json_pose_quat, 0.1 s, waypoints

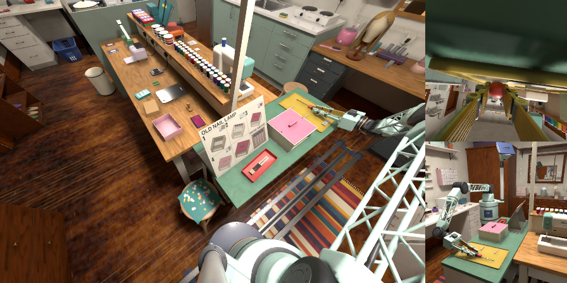R 1087 -39 830, 39 88 -28, -91 41 0, 30. Base. Camera 41 245 1565, 48 27 -83, 50 -87 0
{"arm": {"position": [1.087, -0.039, 0.830], "rotation": [0.502, -0.437, 0.671, 0.326], "gripper": 0.030}, "base": [0.000, 0.000, 0.000]}

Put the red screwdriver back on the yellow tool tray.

{"arm": {"rotation": [0.497, -0.441, 0.673, 0.324], "gripper": 0.048}}
